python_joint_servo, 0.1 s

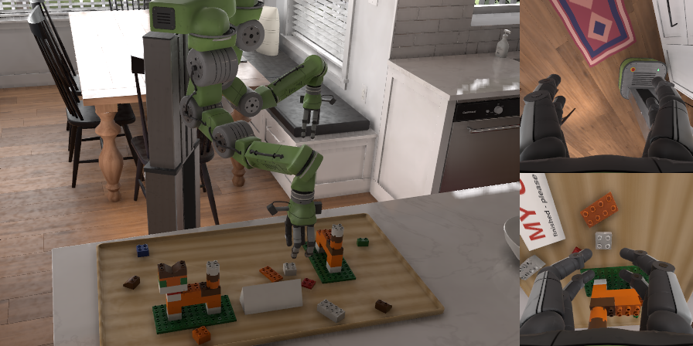R joints 40 -21 87 40 130 134 -22, 393 -463 85, 0 0 -100, -38 93 0, 39, tips 19 -28 147, 18 28 146, -18 28 146, -18 -27 147. L joints 40 -38 71 82 64 -153 114, 316 397 73, 0 0 -100, 0 -100 0, 126, tips 18 74 147, 18 -74 147, -18 -74 147, -18 74 147. Torso joints 812. Base. Camera 529 -1779 982, -17 87 -46, 98 20 3
right.servo_j([0.704, -0.373, 1.516, 0.700, 2.275, 2.335, -0.385])
right.gripper.move(0.039)
right.move_thumb(0.019, -0.028, 0.147)
right.move_index(0.018, 0.028, 0.146)
right.move_middle(-0.018, 0.028, 0.146)
right.move_ring(-0.018, -0.027, 0.147)
left.servo_j([0.702, -0.670, 1.237, 1.435, 1.125, -2.673, 1.993])
left.gripper.move(0.126)
left.move_thumb(0.018, 0.074, 0.147)
left.move_index(0.018, -0.074, 0.147)
left.move_middle(-0.018, -0.074, 0.147)
left.move_ring(-0.018, 0.074, 0.147)
torso.move(0.812)
base.move(0.000, 0.000, 0.000)

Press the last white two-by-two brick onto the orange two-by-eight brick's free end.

right.servo_j([0.704, -0.374, 1.434, 0.739, 2.324, 2.259, -0.335])
right.move_index(0.018, 0.028, 0.147)
left.servo_j([0.703, -0.670, 1.236, 1.437, 1.125, -2.672, 1.992])
